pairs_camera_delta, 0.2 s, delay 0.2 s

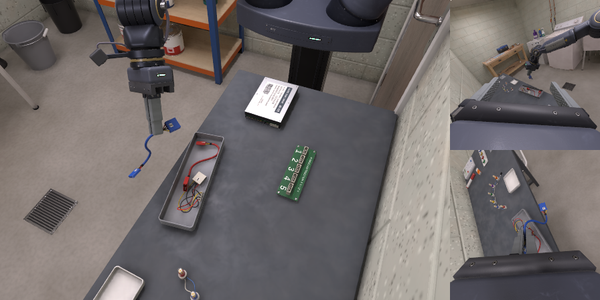R -140 -44 636, 6 95 30, -59 -21 78, 4. L 237 -376 550, -87 48 -7, -30 -42 86, 110. Camera 1469, -6 -58 -81

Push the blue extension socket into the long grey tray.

R: position x=+14 y=-10 z=+9 rotation rx=-1.0 ry=-22.3 rz=-12.8 grip=+1 | L: position x=+0 y=+0 z=+0 rotation rx=+0.0 ry=+0.0 rz=+0.0
